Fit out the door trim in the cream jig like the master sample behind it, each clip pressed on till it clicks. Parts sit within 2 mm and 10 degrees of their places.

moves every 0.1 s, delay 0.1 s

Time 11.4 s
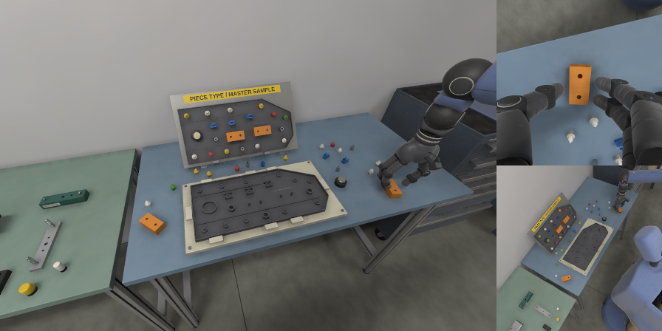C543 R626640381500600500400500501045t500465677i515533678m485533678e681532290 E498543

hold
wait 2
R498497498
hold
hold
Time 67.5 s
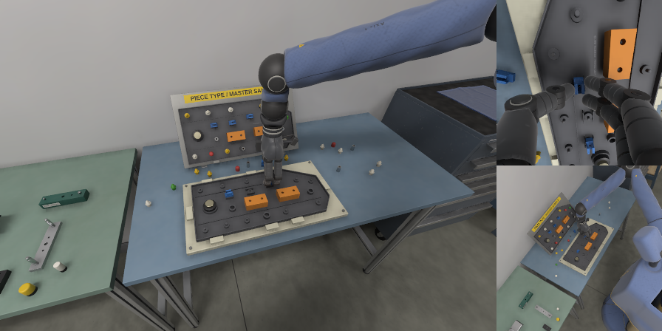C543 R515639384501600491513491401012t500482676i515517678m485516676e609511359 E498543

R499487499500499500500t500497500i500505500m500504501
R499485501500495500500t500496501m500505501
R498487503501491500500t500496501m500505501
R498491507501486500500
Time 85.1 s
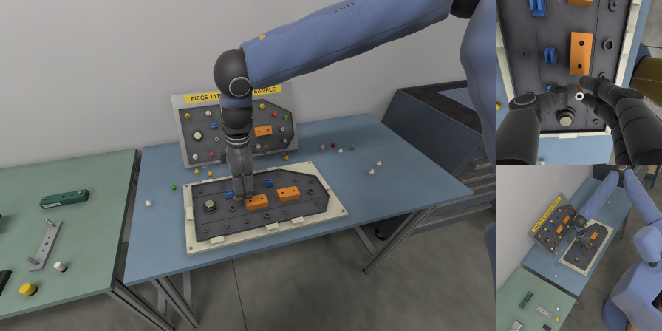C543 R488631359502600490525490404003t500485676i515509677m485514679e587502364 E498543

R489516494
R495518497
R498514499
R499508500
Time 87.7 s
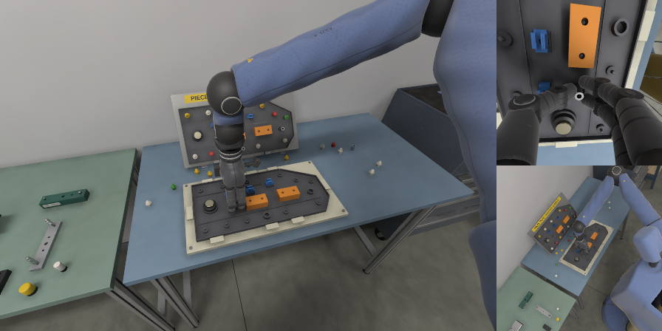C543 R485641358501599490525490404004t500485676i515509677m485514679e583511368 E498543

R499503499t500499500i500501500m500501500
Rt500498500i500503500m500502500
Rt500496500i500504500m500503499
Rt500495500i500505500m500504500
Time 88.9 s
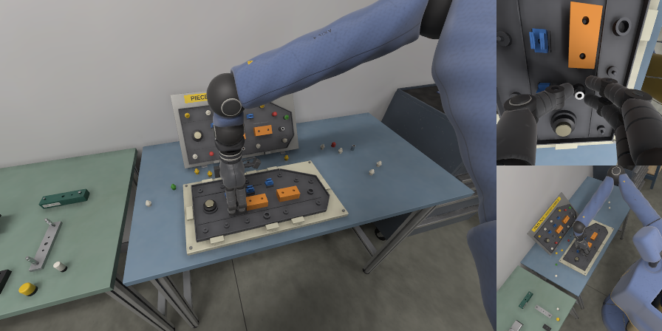C543 R485641358501599490525490404016t500480676i515518678m485519678e584510368 E498543

R500486499e503490496
R501483500t500498501i500502500m500502500
R503481502
R510485506t500499500
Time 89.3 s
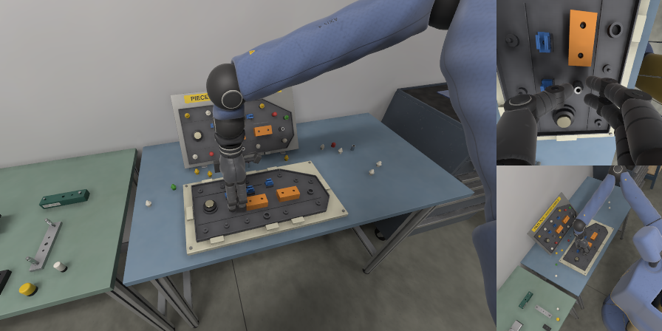C543 R486635359501599490525490404018t500479677i515519678m485520678e585506366 E498543

R519491512
R529497519
R540499525e537500488
R546499529e540499486
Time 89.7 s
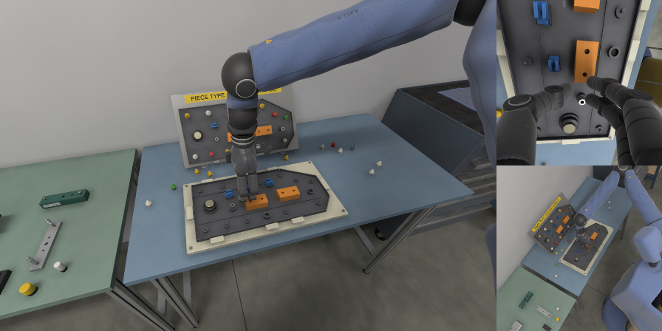C543 R498633366501599490525490404019t500479676i515520678m485520679e597505362 E498543

R548498530501500500500e540499484
R548498531
R547499530
R547499530
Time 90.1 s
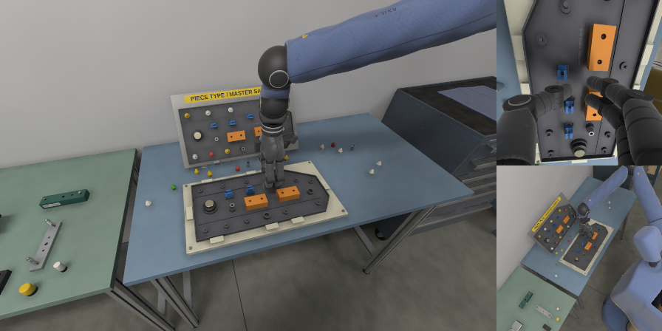C543 R515633378501599490525490404019t500479676i515520678m485520679e609505356 E498543

R548499531501500499500e529502485
R548498531e526501485
R547498530e524502486
R549498530e523503487
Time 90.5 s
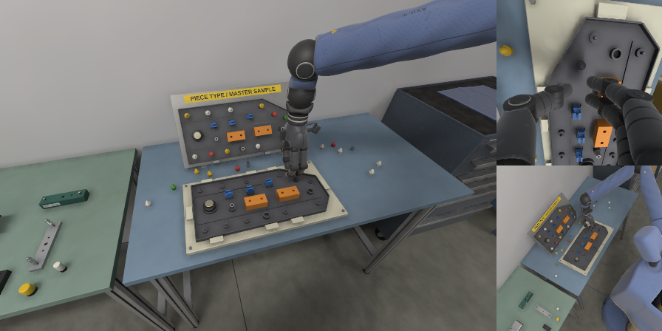C543 R538633393501600490525490404019t500479676i515520678m485520679e625506348 E498543

R549498531e520503488
R549499531e517504490
R548499531502500499500e515504491
R547498530e513504492
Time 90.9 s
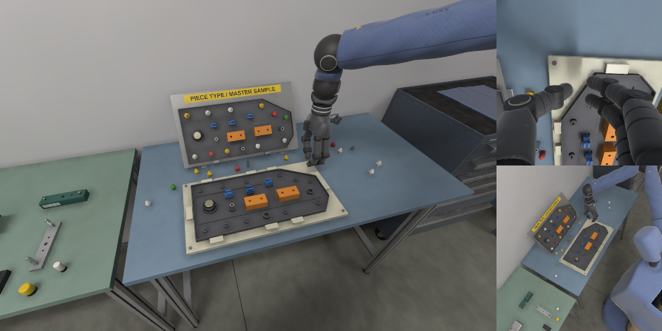C543 R559633406501600490525490404019t500479676i515520678m485520679e632507343 E498543

R548498530e510504494
R547498530e508505496
R548498531e505504498
R548498531
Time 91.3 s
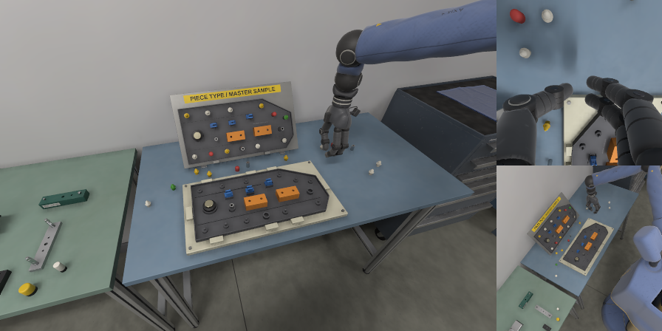C543 R576633417501600491525491404019t500479676i515520678m485520679e636507341 E498543

R549498531
R548498530502500499500
R546498529
R543499527e493506508
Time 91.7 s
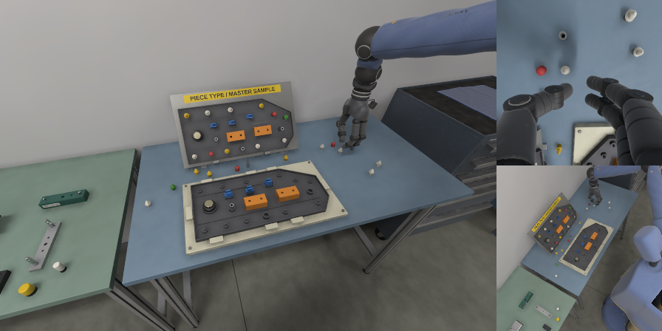C543 R599633432501600491525491404019t500479676i515520678m485520679e637510341 E498543

R538501525
R529507519
R519515512
R509517506e501521507
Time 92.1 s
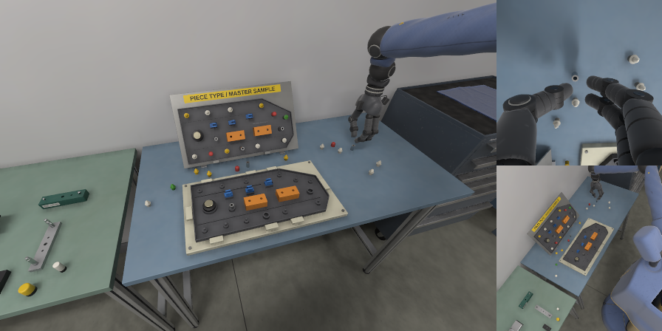C543 R613636440501600491525491404019t500479676i515520678m485520678e634513344 E498543

R503513502e504522505
R500507500e503516503
R499502499501500499500
hold
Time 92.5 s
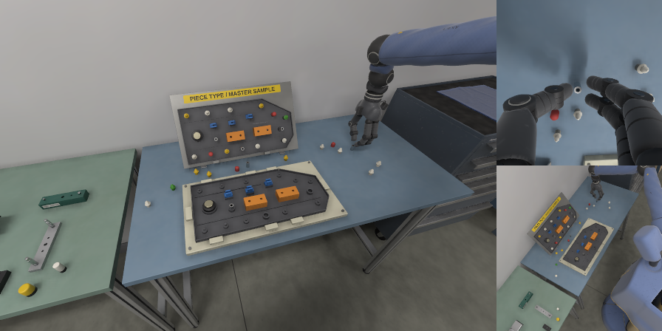C543 R614641441501600492525492404019t500479676i515520678m485520678e636518345 E498543

hold
hold
R498503498
R497508498
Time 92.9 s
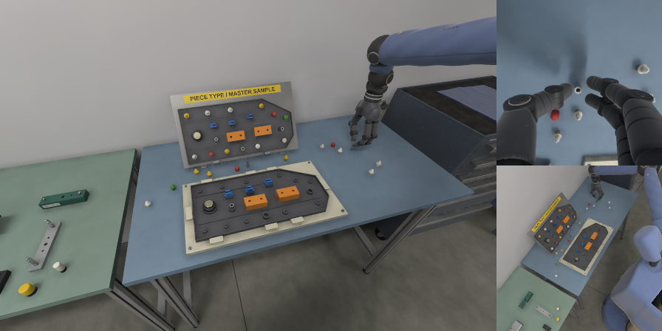C543 R614641441502600493525492404019t500479676i515520678m485520678e636519345 E498543

R498511499
R499512499t500504500i500495500m500495500
R499509498t500505500i500494500m500494500
R499505499m500494500
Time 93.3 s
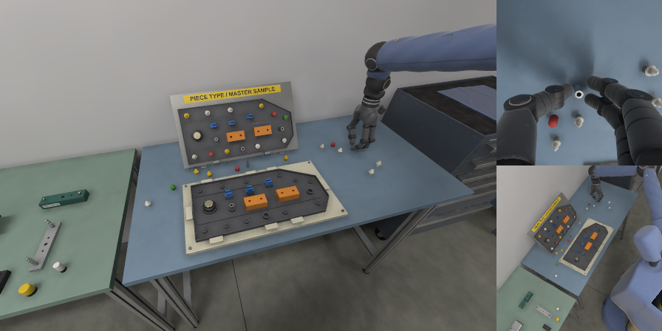C543 R613646441502600492525492404015t500481676i515518678m485518679e636521345 E498543

Rt500505500i500494499m500494499
R499499499t500505500i500494499m500494499
Rt500499500i500495500m500499500
Ri500496500
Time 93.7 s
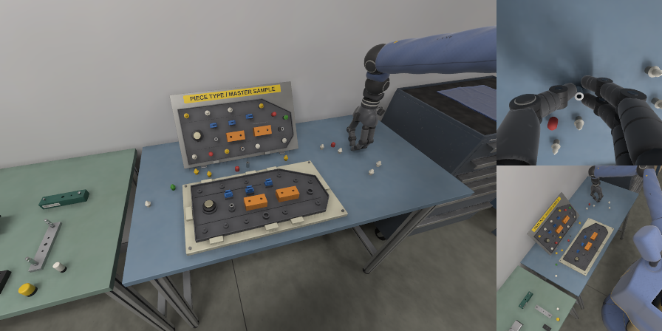C543 R613647441502600492525492404005t500485677i515511678m485514679e636522346 E498543

Rt500502499i500501500m500498499
R499498499t500506498i500499499m500496498
R499495499t500507498m500496498
R499492499m500495498
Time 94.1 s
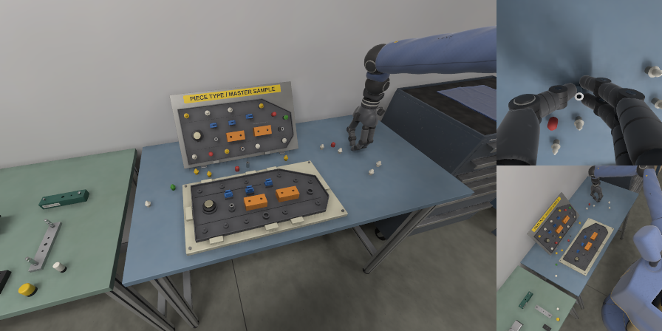C543 R613647441502600492525492404004t500485676i515509677m485514679e636522345 E498543

R499486498t500504499
R499482498m500494498
R499481499
R499485499
